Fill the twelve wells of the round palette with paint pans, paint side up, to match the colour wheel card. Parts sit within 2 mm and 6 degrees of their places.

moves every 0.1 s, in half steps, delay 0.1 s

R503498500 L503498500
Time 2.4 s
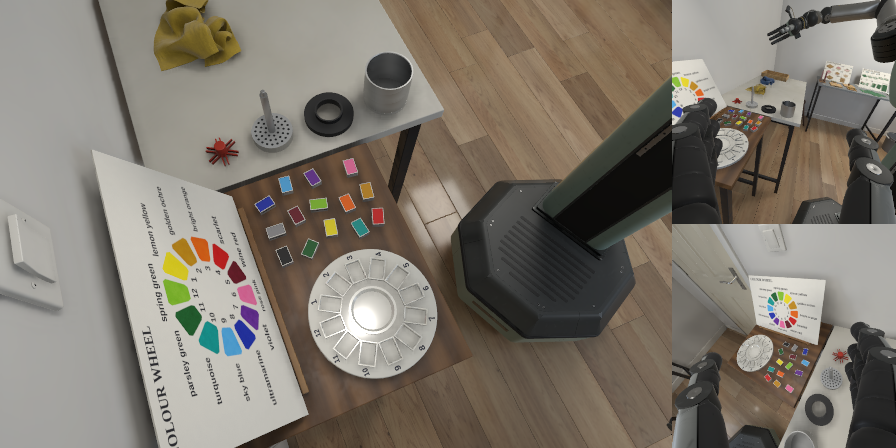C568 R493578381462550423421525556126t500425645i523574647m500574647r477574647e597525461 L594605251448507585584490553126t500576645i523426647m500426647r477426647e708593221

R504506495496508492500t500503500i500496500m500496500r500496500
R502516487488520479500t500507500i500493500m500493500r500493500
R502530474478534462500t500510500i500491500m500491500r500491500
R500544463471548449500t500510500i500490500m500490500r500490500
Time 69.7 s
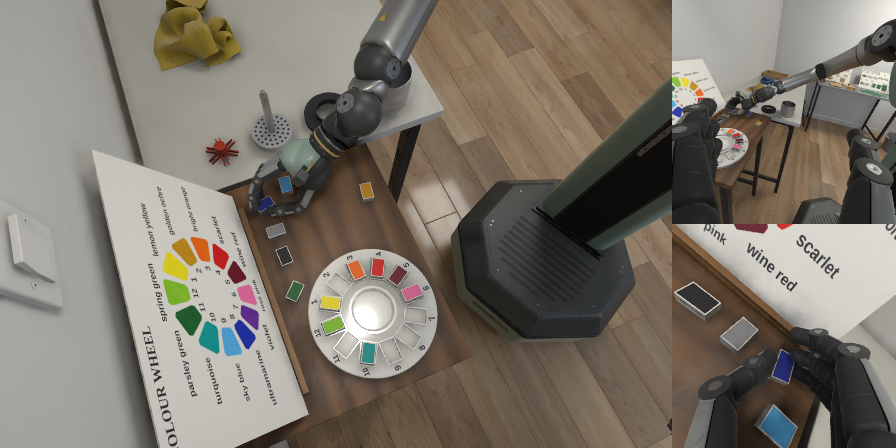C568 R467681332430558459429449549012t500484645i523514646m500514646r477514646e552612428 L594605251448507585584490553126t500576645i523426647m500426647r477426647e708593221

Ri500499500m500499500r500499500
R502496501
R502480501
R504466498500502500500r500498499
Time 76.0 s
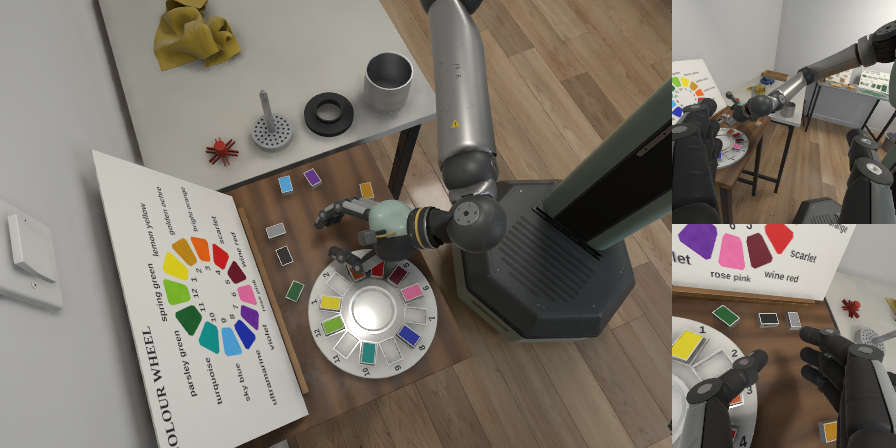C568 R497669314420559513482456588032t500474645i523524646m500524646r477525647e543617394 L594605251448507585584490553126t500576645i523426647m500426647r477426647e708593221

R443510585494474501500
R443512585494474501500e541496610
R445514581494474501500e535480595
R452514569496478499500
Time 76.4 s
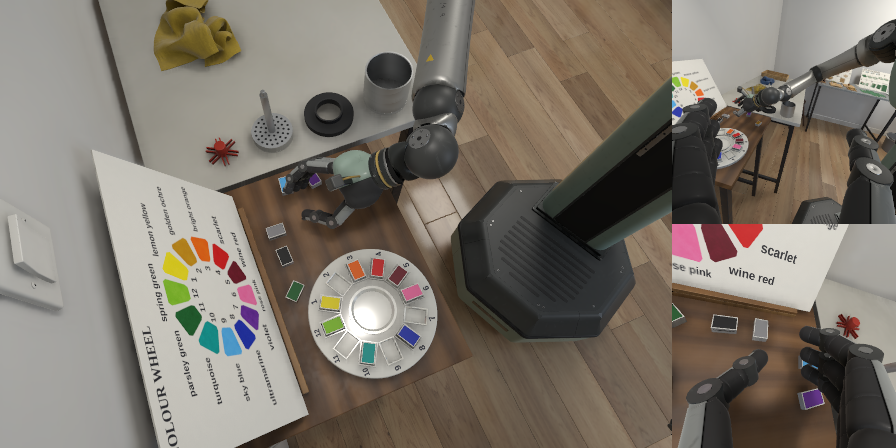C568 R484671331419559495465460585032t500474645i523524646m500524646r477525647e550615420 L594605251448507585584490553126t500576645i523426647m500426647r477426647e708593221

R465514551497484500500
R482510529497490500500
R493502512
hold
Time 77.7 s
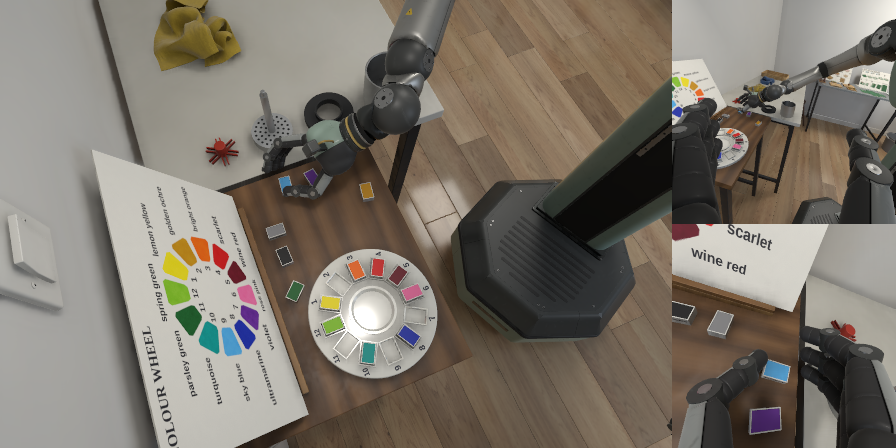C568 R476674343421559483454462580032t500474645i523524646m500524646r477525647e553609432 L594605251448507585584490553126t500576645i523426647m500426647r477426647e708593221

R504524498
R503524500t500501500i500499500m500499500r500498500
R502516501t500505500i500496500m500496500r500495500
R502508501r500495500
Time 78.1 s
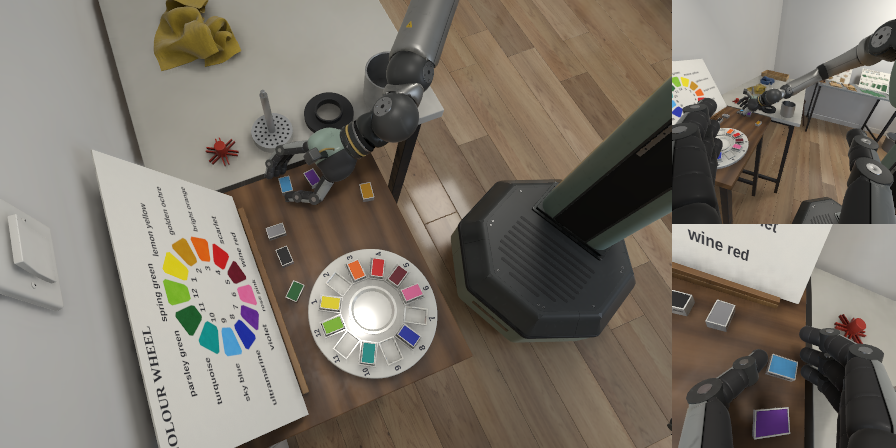C568 R476680342421559483454462580032t500474645i523524646m500524646r477524647e554612430 L594605251448507585584490553126t500576645i523426647m500426647r477426647e708593221

Rt500505500i500496500m500496500r500495500
Rt500501500i500499500m500499500r500499500
Rt500502499i500499500m500499500r500498499
Rt500502499
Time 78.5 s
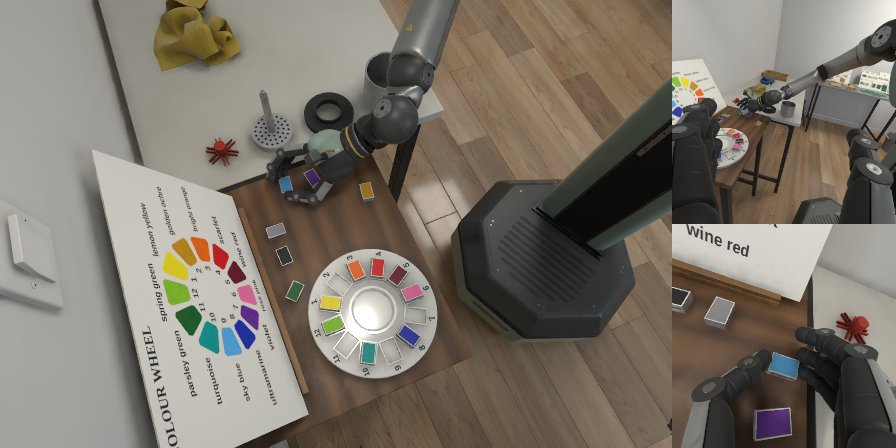C568 R476681342421559483454462580024t500478645i523520646m500520646r477520647e554613430 L594605251448507585584490553126t500576645i523426647m500426647r477426647e708593221

R502496501t500503499i500499500m500499500r500497499
R502482501
R504466498502498501500
R514466481e491494496
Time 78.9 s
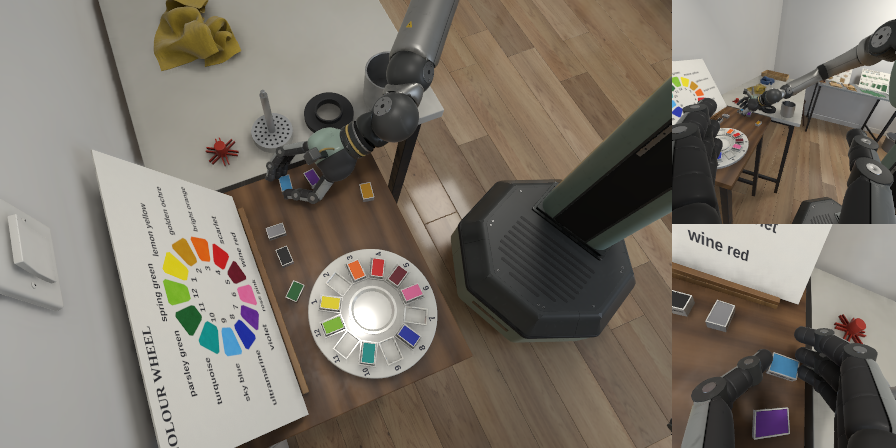C568 R476678342421559483454462580022t500479644i523519646m500519646r477520646e554612430 L594605251448507585584490553126t500576645i523426647m500426647r477426647e708593221

R527474460500498500500e491508481
R539476437e495524466
R548476424499498502500
R553480417500496500500
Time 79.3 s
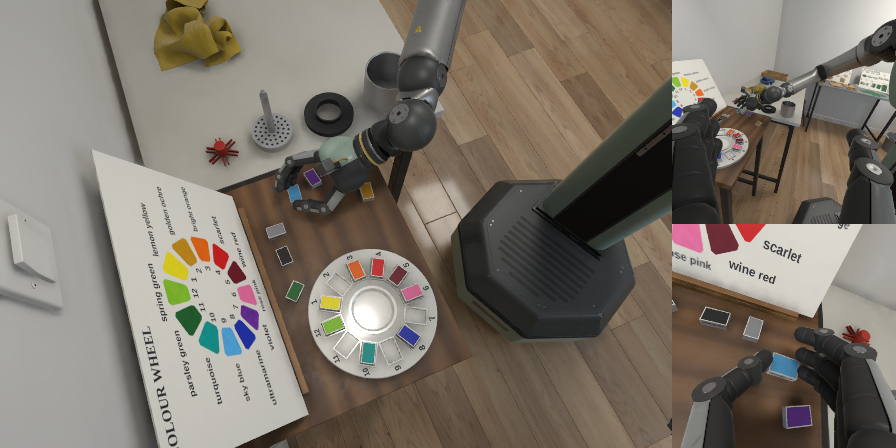C568 R482673332421558481453462580022t500479644i523519646m500519646r477520646e552613427 L594605251448507585584490553126t500576645i523426647m500426647r477426647e708593221

R552484416500496500500
R554486413499496502500e482518433
R554488416499496502500e479510427
R552490416500496500500e481510424
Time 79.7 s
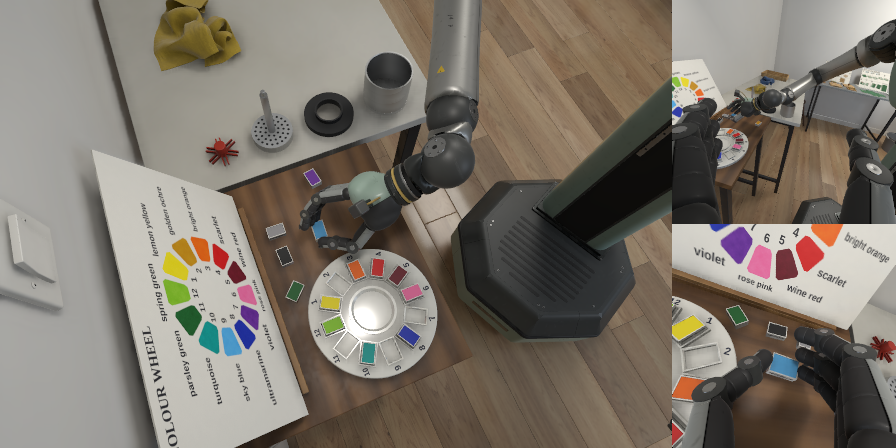C568 R494670313421558479451462578022t500479644i523519646m500519646r477520646e550619414 L594605251448507585584490553126t500576645i523426647m500426647r477426647e708593221

R553494415500496500500e485508419
R553496417500496500500e489506417
R554498416500494500500e493506415
R552502419e500506416
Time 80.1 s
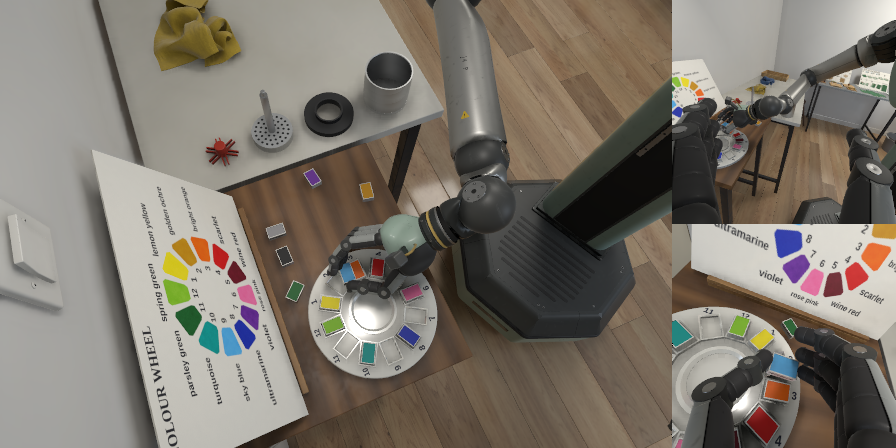C568 R505669294422558476448462576022t500479644i523519646m500519646r477520646e546620397 L594605251448507585584490553126t500576645i523426647m500426647r477426647e708593221

R554504416498496499500e508510412
R552508416498496499500e514512416
R552510419500496500500
R542510436500496500500
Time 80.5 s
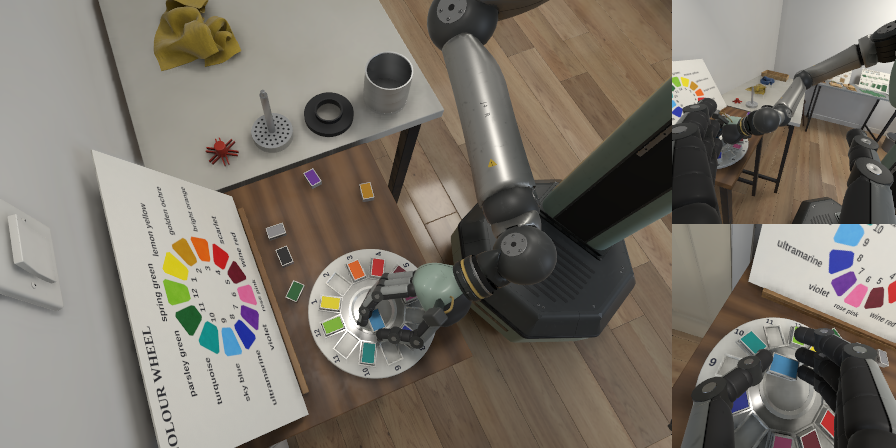C568 R516671275423558474446462575022t500479644i523519646m500519646r477520646e546621378 L594605251448507585584490553126t500576645i523426647m500426647r477426647e708593221

R530510455
R515506479
hold
hold
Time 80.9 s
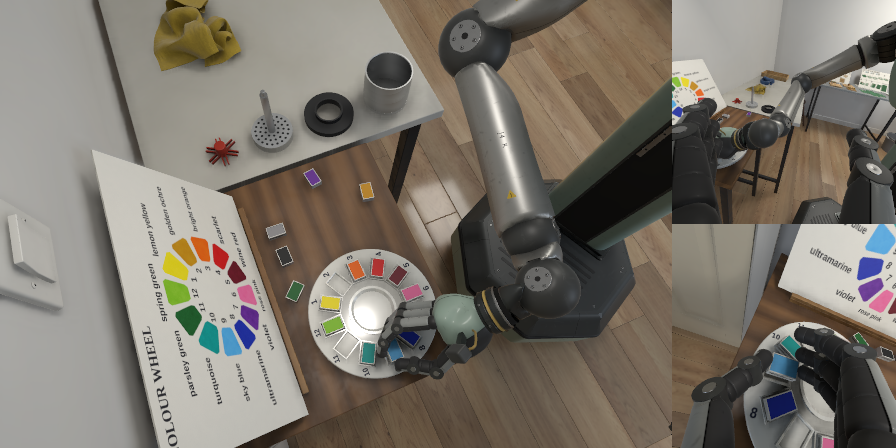C568 R521673266423558473445462574022t500479644i523519646m500519646r477520646e549622367 L594605251448507585584490553126t500576645i523426647m500426647r477426647e708593221

hold
hold
R500500503
hold
R499498504
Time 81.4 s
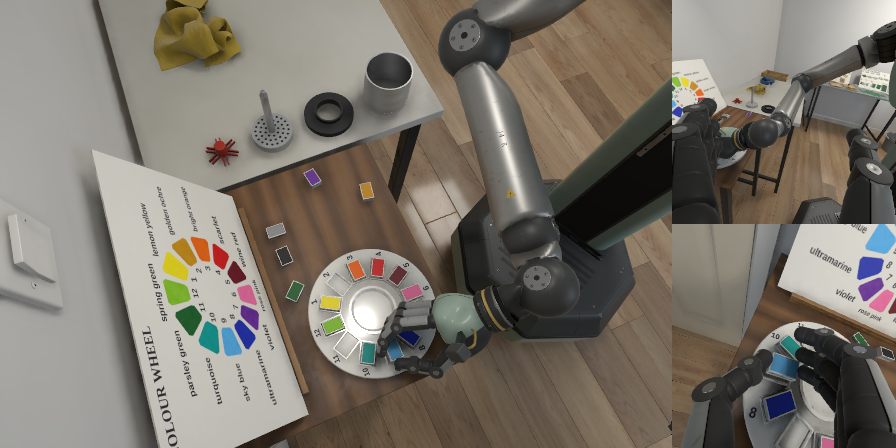C568 R521673266424559473445462574022t500479644i523519646m500519646r477520646e549622368 L594605251448507585584490553126t500576645i523426647m500426647r477426647e708593221

hold
R500498503
hold
R502504501
R502514501498498499500
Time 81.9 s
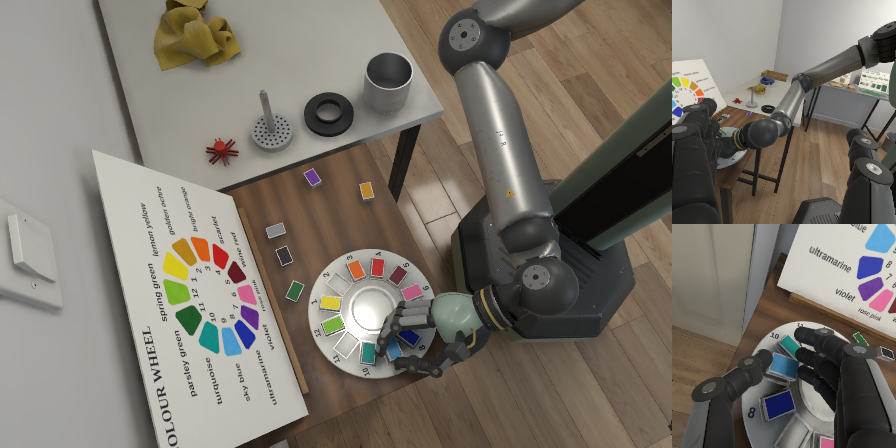C568 R521673266424559473445462574022t500479644i523519646m500519646r477520646e549622368 L594605251448507585584490553126t500576645i523426647m500426647r477426647e708593221

R500518503
R498514503498500499500
R500510500t500501500r500499500
R502508501t500499500r500499500
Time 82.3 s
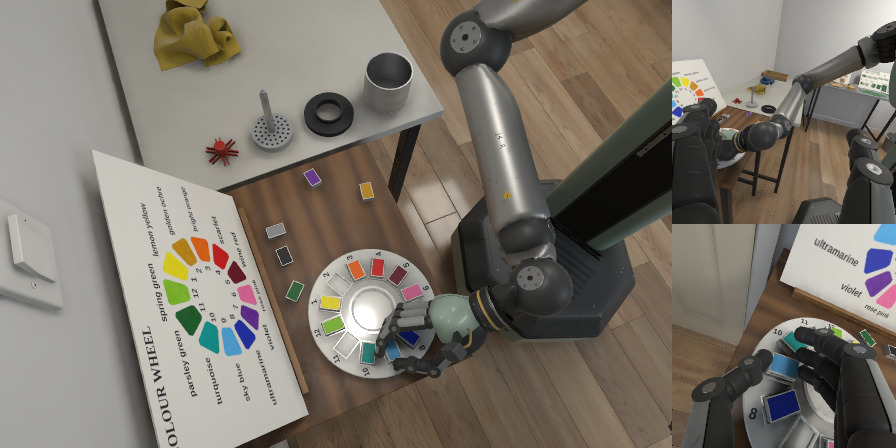C568 R521676266424559472444463574022t500479644i523519646m500519646r477520646e550624369 L594605251448507585584490553126t500576645i523426647m500426647r477426647e708593221

Ri500501500m500501500r500501500
hold
Rt500498500i500502500m500502500r500501500
Ri500502500m500502500r500502500
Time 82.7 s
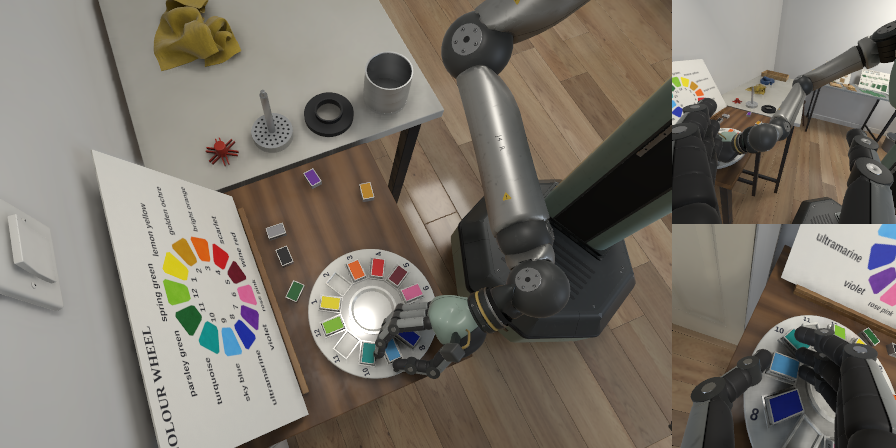C568 R521677266424559472444464574023t500478644i523520646m500520646r477521647e551624368 L594605251448507585584490553126t500576645i523426647m500426647r477426647e708593221

Ri500502500m500502500
hold
Rt500499500i500501500m500501500
R500490503t500499500i500501500m500501500
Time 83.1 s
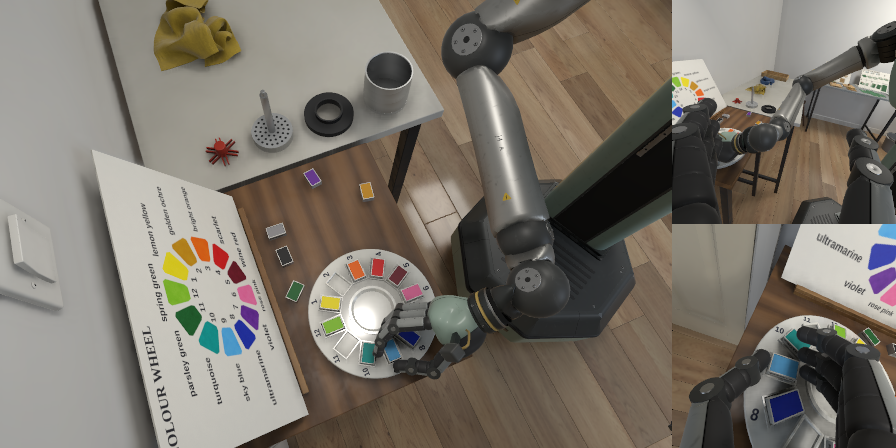C568 R521677266424559472444464574027t500477645i523522646m500522646r477523647e551624368 L594605251448507585584490553126t500576645i523426647m500426647r477426647e708593221

R500476503t500499500
R496468512t500499500i500501500m500501500
R488472533500498500500
R477480558t500498500i500502500m500502500r500502500
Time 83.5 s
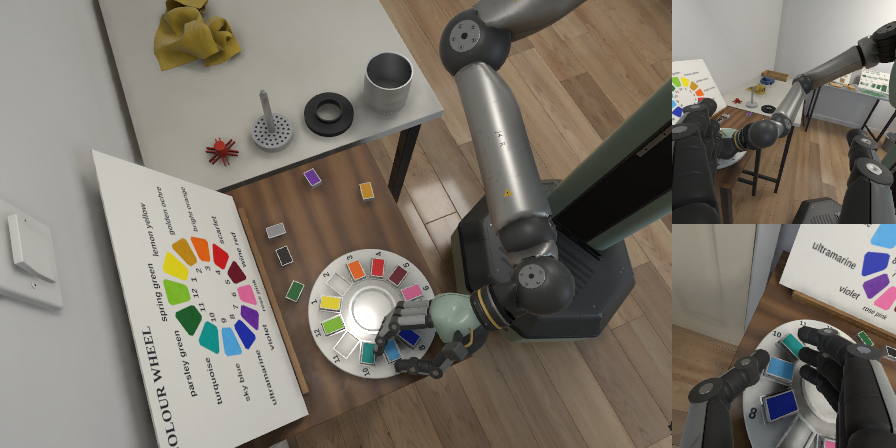C568 R521674267424559472444464574029t500476645i523523646m500523646r477523647e550623369 L594605251448507585584490553126t500576645i523426647m500426647r477426647e708593221

R470484578500496500500
R465484588500494500500r500501500
R464488593
R464490593500496500500e503492601
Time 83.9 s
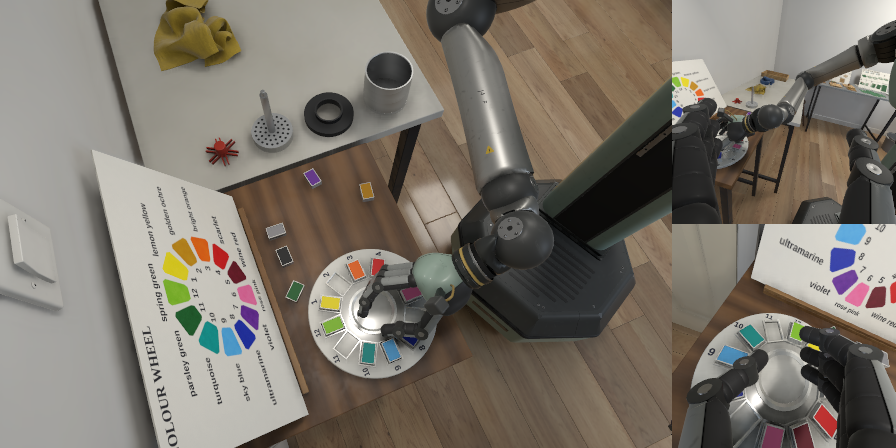C568 R515670282425559469441463572032t500474645i523524646m500524646r477525647e546622387 L594605251448507585584490553126t500576645i523426647m500426647r477426647e708593221

R465492591502494501500e509488603
R465496591e517488599
R464500593500496500500e519480596
R463502592500494500500e514466592
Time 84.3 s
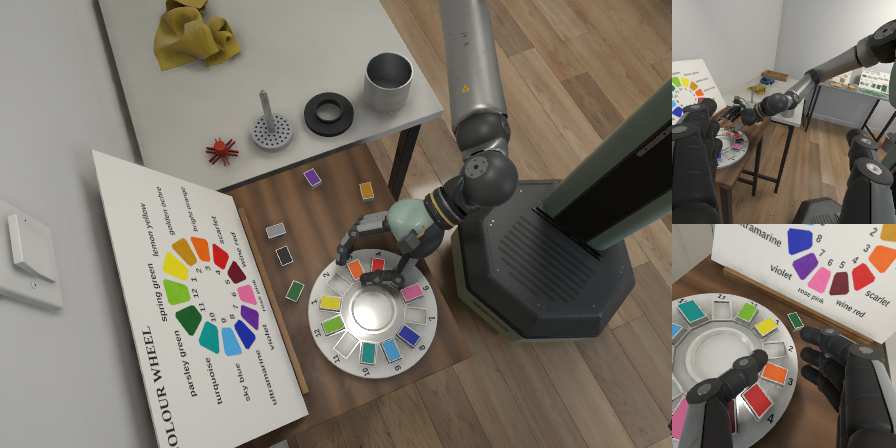C568 R507668302426559467439463570033t500474645i523525646m500525646r477525647e548619409 L594605251448507585584490553126t500576645i523426647m500426647r477426647e708593221

R464502590
R465506591500496500500
R467510590500494500500
R465512588
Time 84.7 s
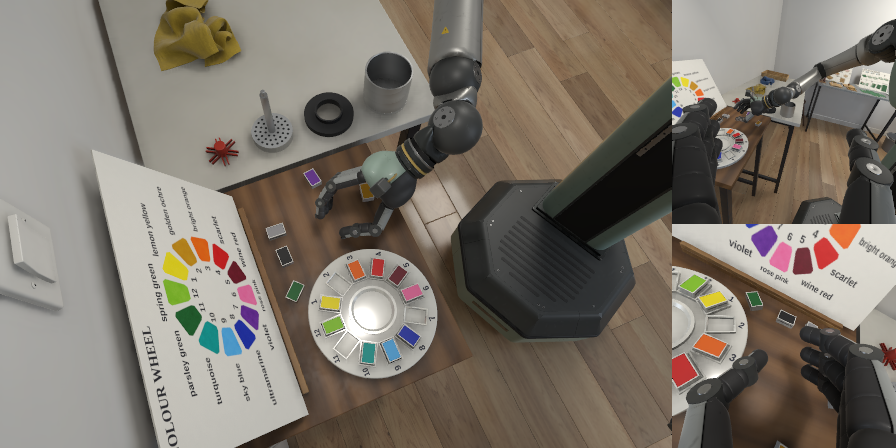C568 R498669322427559465437463568033t500474645i523525646m500525646r477525647e551609429 L594605251448507585584490553126t500576645i523426647m500426647r477426647e708593221

R465514588501496498500
R468516581503496500500
R477516562502496501500
R488512541
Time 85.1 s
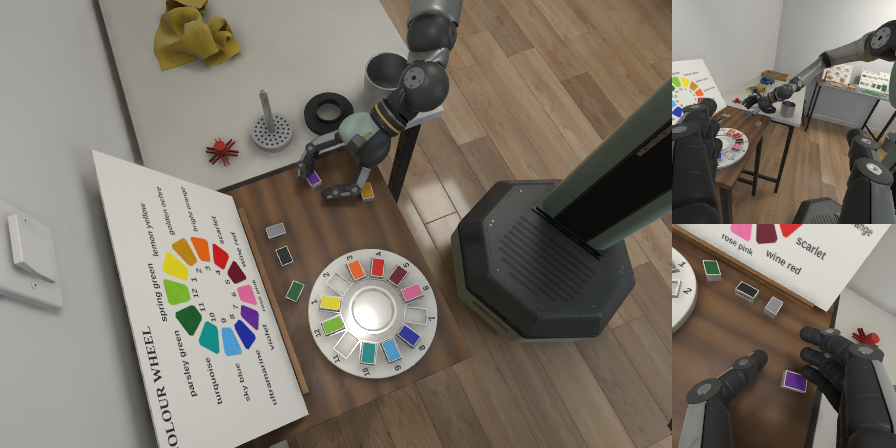C568 R491672341429560462434462565033t500474645i523525646m500525646r477525647e550593439 L594605251448507585584490553126t500576645i523426647m500426647r477426647e708593221

R495504516
R499498504
hold
hold
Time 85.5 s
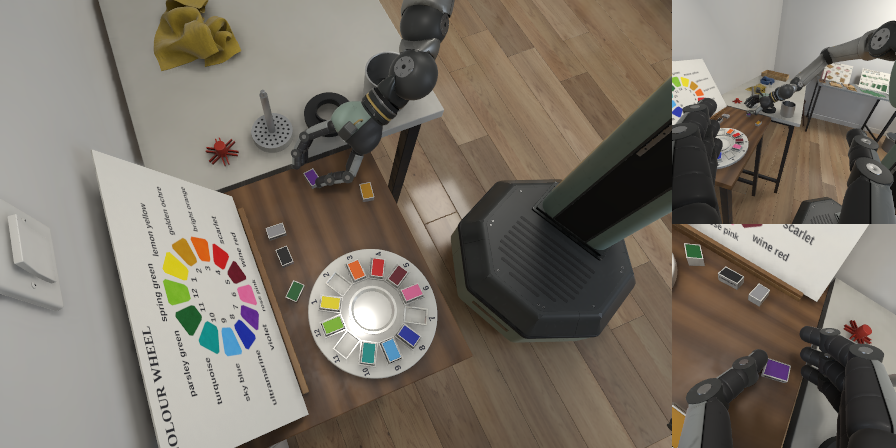C568 R489674346429559462433462564033t500474645i523525646m500525646r477525647e550590441 L594605251448507585584490553126t500576645i523426647m500426647r477426647e708593221

R503498500
hold
R504498498
R504498498
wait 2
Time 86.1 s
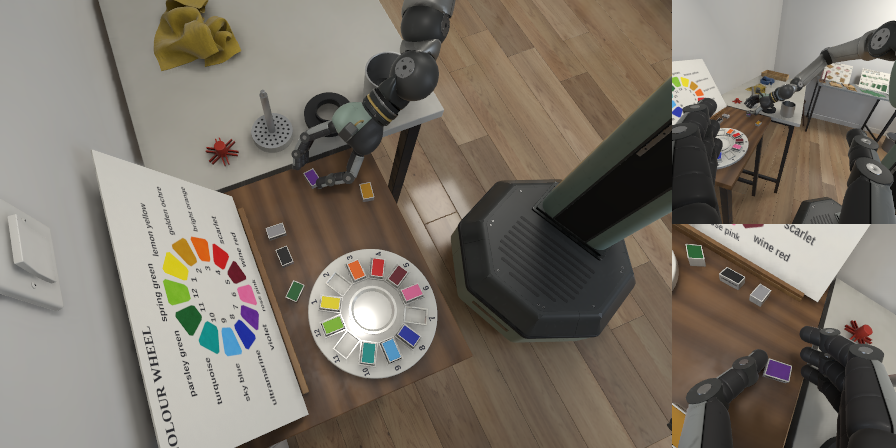C568 R489674346429559462433462564033t500474645i523525646m500525646r477525647e550590441 L594605251448507585584490553126t500576645i523426647m500426647r477426647e708593221

R502508501
R500520503
R500526503
R502524501t500501500i500499500m500499500r500498500
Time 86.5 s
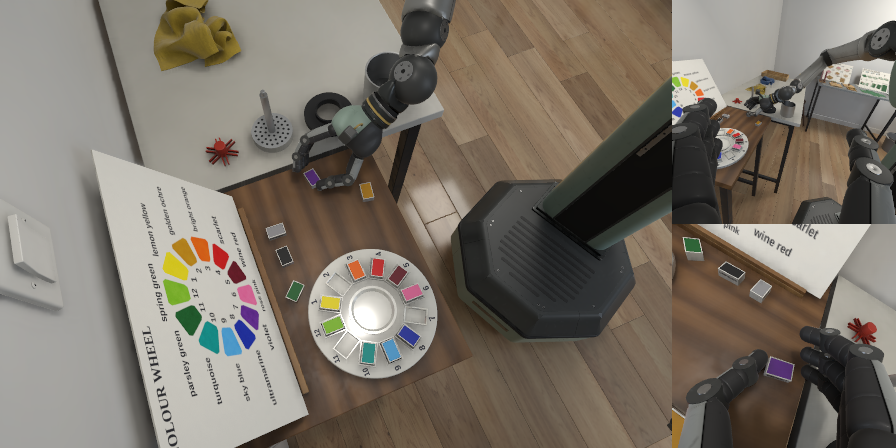C568 R489677346429559462433462564033t500474645i523525646m500525646r477525647e551592441 L594605251448507585584490553126t500576645i523426647m500426647r477426647e708593221

R503516500t500504500i500495500m500495500r500495500
R502508501r500495500
Rt500504500i500495500m500495500r500495500
Rt500501500i500499500m500499500r500499500
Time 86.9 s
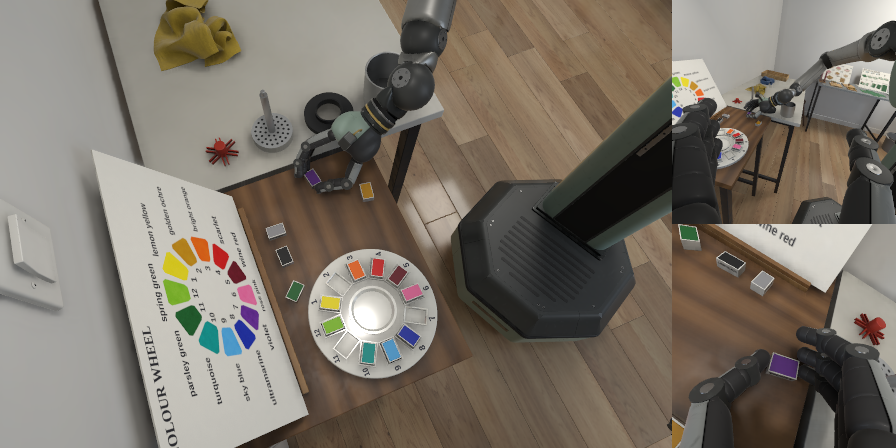C568 R489681346429559462433462564026t500477645i523521646m500521646r477520647e552596440 L594605251448507585584490553126t500576645i523426647m500426647r477426647e708593221

Rt500503500i500499500m500499500r500498500
Rr500498499
Rt500503499i500499500m500499500r500497499
Ri500498500m500498500
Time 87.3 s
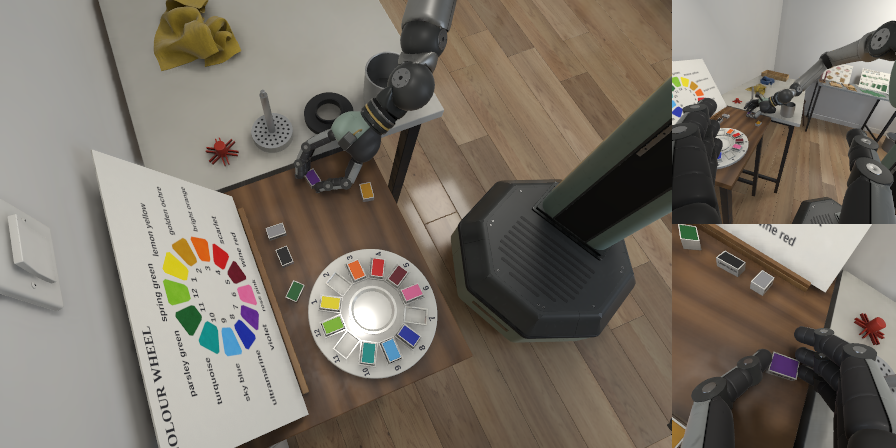C568 R489681346429559462433462564023t500479645i523519646m500519646r477520647e552596440 L594605251448507585584490553126t500576645i523426647m500426647r477426647e708593221

Rr500497499
hold
hold
R502480501
R504464498
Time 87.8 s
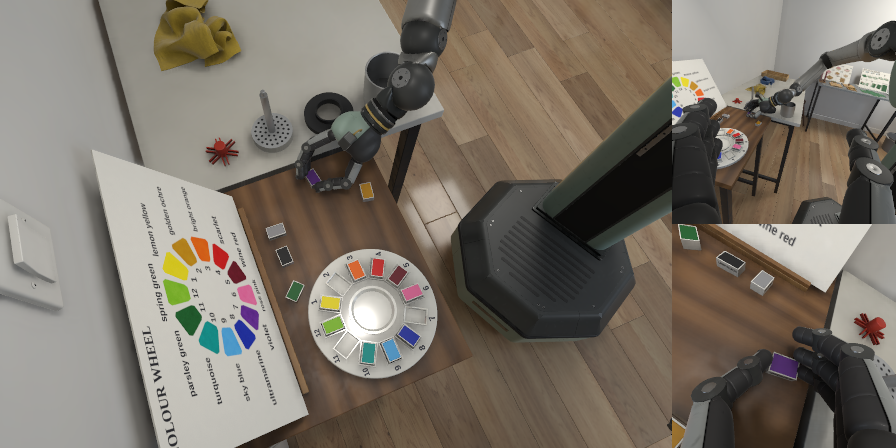C568 R489681346429559462433462564021t500479644i523518646m500518646r477520647e552596440 L594605251448507585584490553126t500576645i523426647m500426647r477426647e708593221

R516464482500492500500
R530472462498484499500e492490494
R543474442498476499500e493498492
R552476426500470500500e495512489
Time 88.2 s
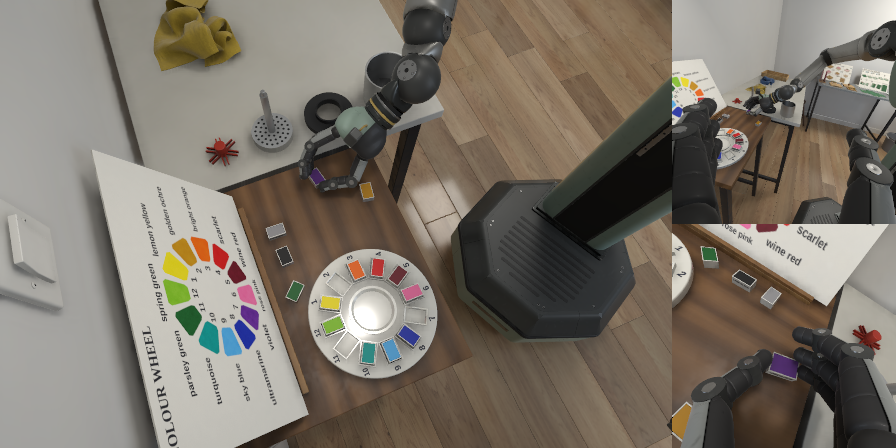C568 R492674341432559457430462560021t500479644i523518646m500518646r477520647e550591440 L594605251448507585584490553126t500576645i523426647m500426647r477426647e708593221

R558480418500466500500e496522485
R558482418499466502500
R558486421499466502500
R558490421500466500500
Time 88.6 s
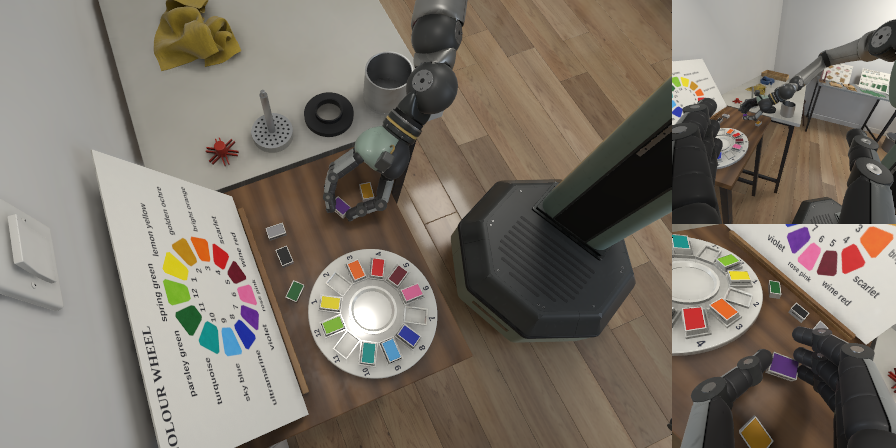C568 R503670324444559442418462542021t500479644i523517646m500517646r477520647e550595438 L594605251448507585584490553126t500576645i523426647m500426647r477426647e708593221

R558492418498466499500
R556496420498466499500
R556500420500466500500
R558502418500466500500e491540448
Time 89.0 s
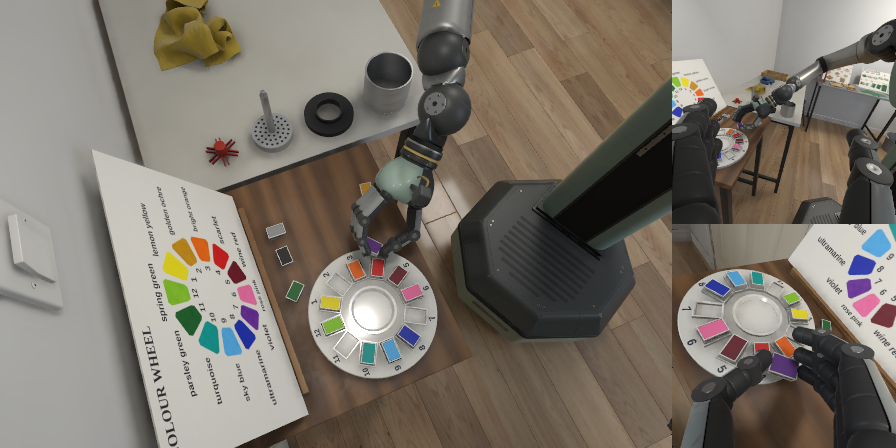C568 R516669306460559430409463520021t500479644i523517646m500517646r477520647e549604431 L594605251448507585584490553126t500576645i523426647m500426647r477426647e708593221

R556506420500466500500
R554510423500466500500
R545514439500474500500
R532512456500482500500
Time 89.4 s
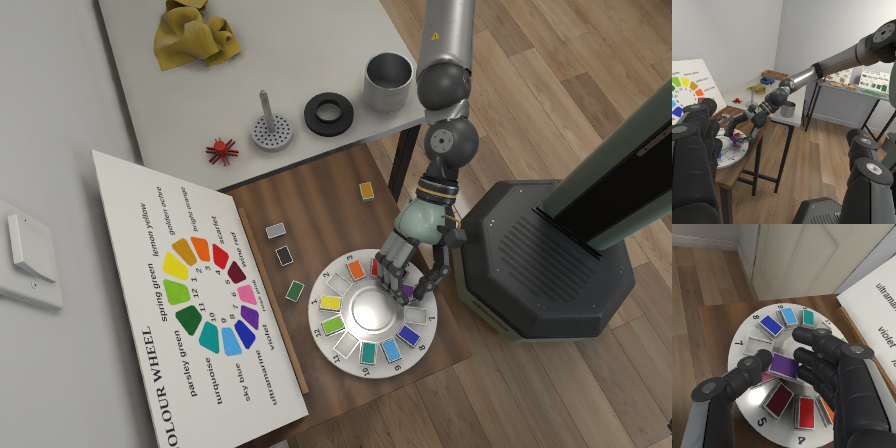C568 R528670287479559422407463496021t500479644i523517646m500517646r477520647e548612419 L594605251448507585584490553126t500576645i523426647m500426647r477426647e708593221

R517506480500490500500
R506500495
hold
hold
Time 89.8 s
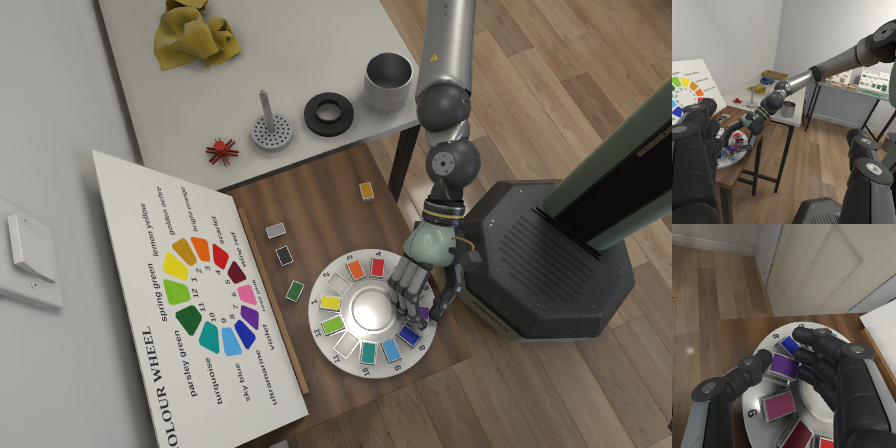C568 R533672281486559420408463488021t500479644i523517646m500517646r477520647e548616414 L594605251448507585584490553126t500576645i523426647m500426647r477426647e708593221

hold
hold
R500498503
hold
R500500503
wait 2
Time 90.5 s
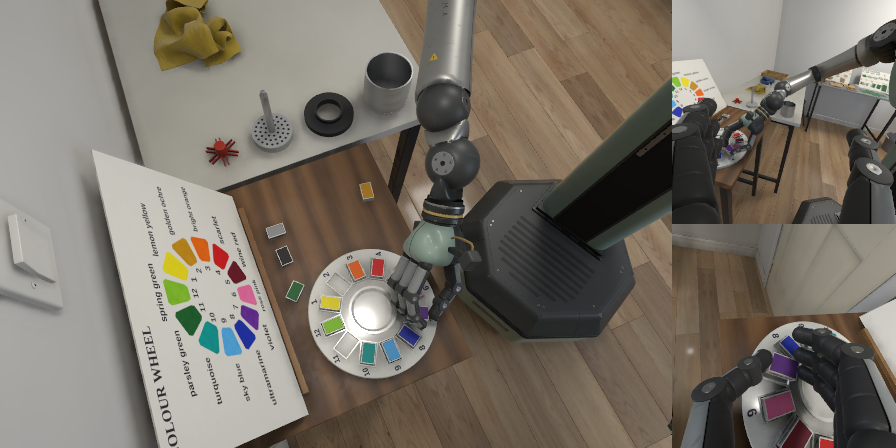C568 R532672281486559420408463488021t500479644i523517646m500517646r477520647e547616414 L594605251448507585584490553126t500576645i523426647m500426647r477426647e708593221

hold
R502508501502500501500
R503516500503500502500
R503516500
R502512501500500503500
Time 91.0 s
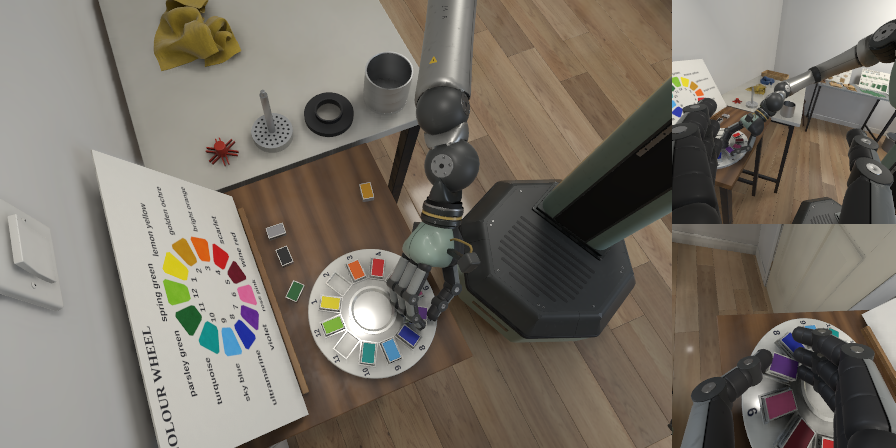C568 R532675281486560421408462488021t500479644i523517646m500517646r477520647e548617414 L594605251448507585584490553126t500576645i523426647m500426647r477426647e708593221

R502508501t500501500r500499500
R502506501500500500500t500499500r500501500
Ri500501500m500501500
Rt500499500i500502500m500502500r500501500
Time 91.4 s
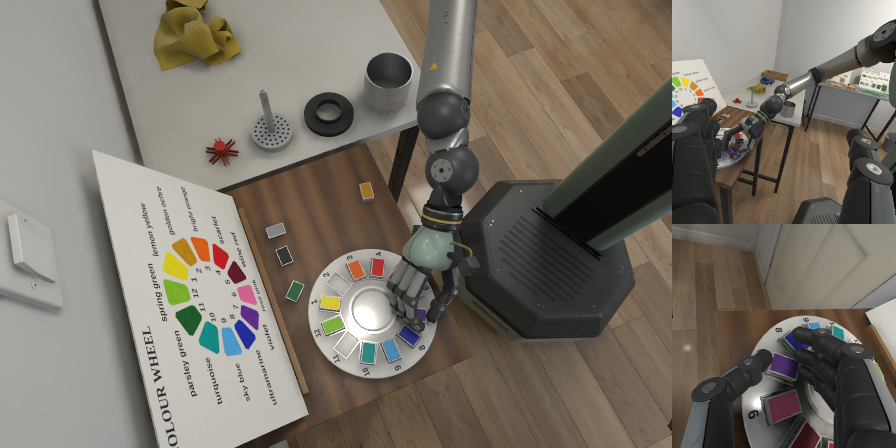C568 R533677281485560421409461488021t500479644i523517646m500517646r477520647e548618413 L594605251448507585584490553126t500576645i523426647m500426647r477426647e708593221

Rt500498500r500501500
Rt500497500i500503500m500503500r500502500
Rt500498500
R502494501i500503500m500503500
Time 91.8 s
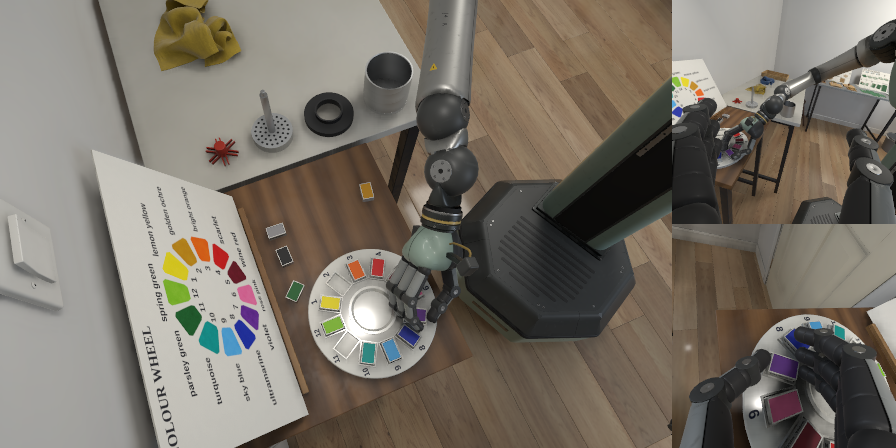C568 R533677281485560421409462488025t500477645i523519646m500520646r477522647e549618413 L594605251448507585584490553126t500576645i523426647m500426647r477426647e708593221

R502482501i500503500m500503500
R499468504500502500500
R495470516500510500500
R493478530500518500500t500498500i500502500m500502500r500502499
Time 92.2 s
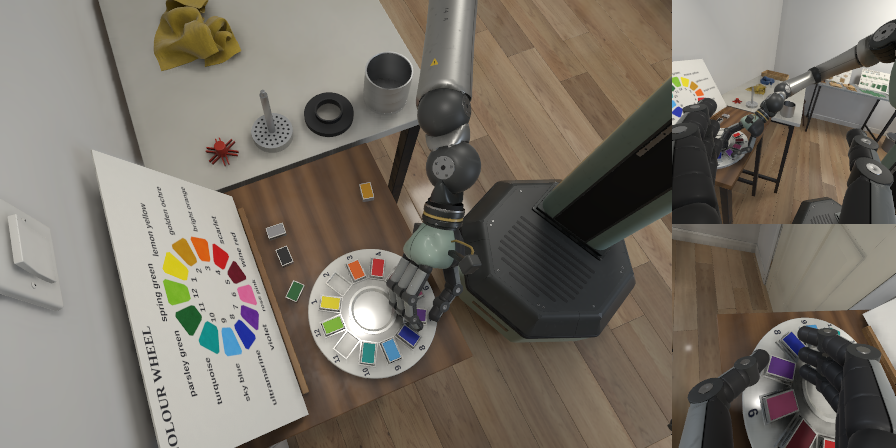C568 R532674281485560421408462488029t500476645i523523646m500523646r477523647e548617414 L594605251448507585584490553126t500576645i523426647m500426647r477426647e708593221

R490482545500526500500e504484532
R487482552500532500500r500502500e506482536
R486488557500536500500e510488534
R484490555497536500500e510492530
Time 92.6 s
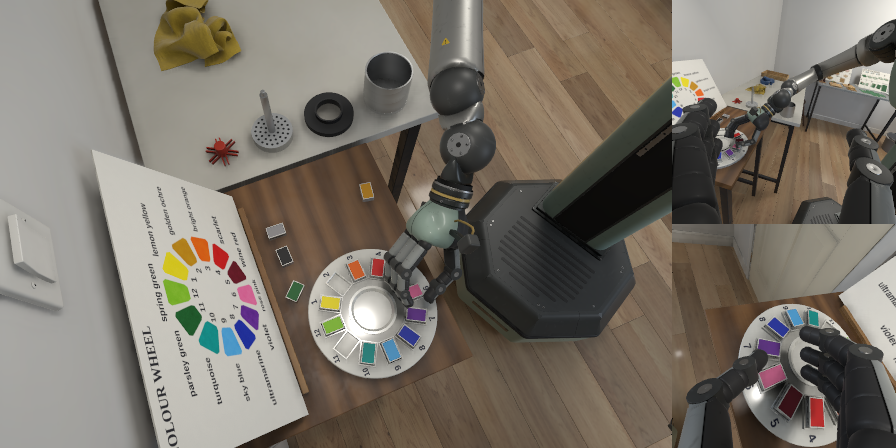C568 R530670290471560426408462505032t500474645i523524647m500524647r477524646e549613421 L594605251448507585584490553126t500576645i523426647m500426647r477426647e708593221

R484492555497536500500
R483494557500536500500
R483496557500536500500
R484496555499536502500
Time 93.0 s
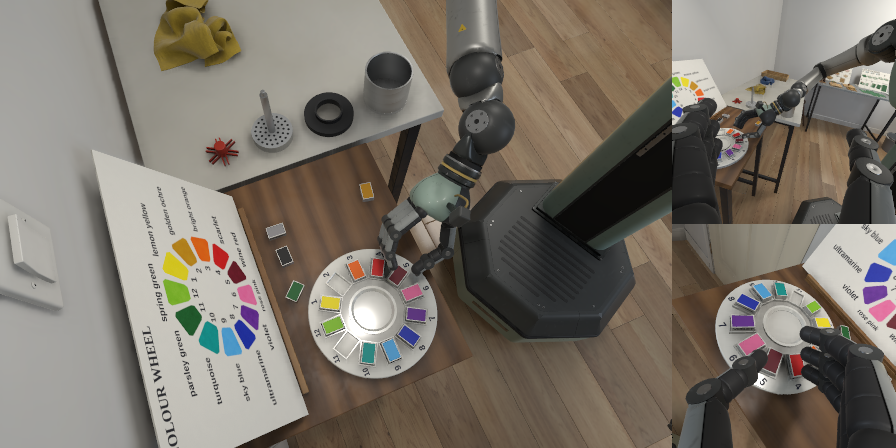C568 R525668303452560436412462530033t500474645i523525647m500525647r477525647e551611428 L594605251448507585584490553126t500576645i523426647m500426647r477426647e708593221

R484500555499536502500
R483502554500536500500
R483504554500536500500
R484506555499536502500e508522486
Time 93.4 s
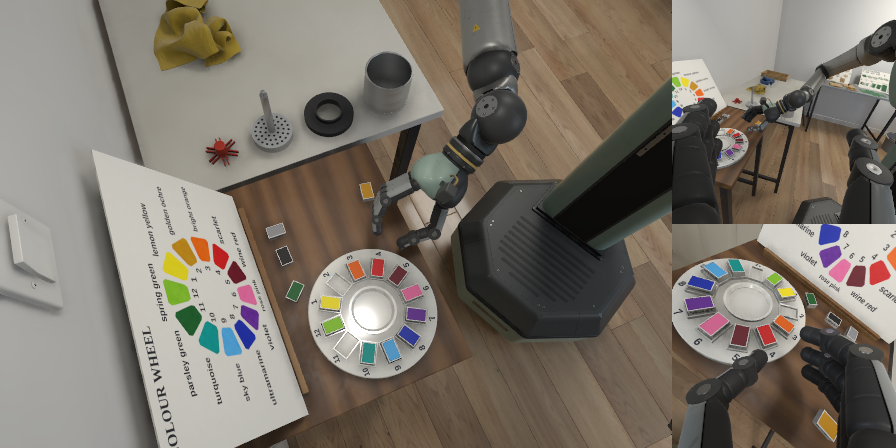C568 R521668315437560451424462553033t500474645i523525647m500525647r477525647e554612431 L594605251448507585584490553126t500576645i523426647m500426647r477426647e708593221

R484508555500536503500e503526475
R481510556502538501500e502532464
R480512555500538500500e500538456
R481516553499534502500e504540451
